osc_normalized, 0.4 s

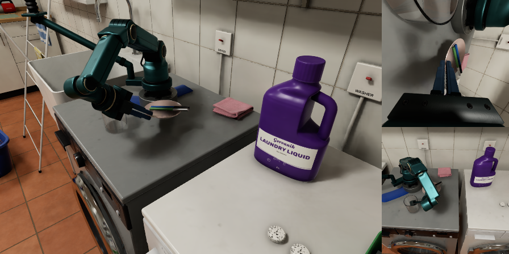R 224 18 78, -62 46 -64, -51 38 77, 3. Camera 852 213 448, -84 -9 -54, -10 100 -1

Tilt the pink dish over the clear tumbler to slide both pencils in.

[-0.124, -0.087, 0.146, 0.005, 0.003, 0.449, 1.00]
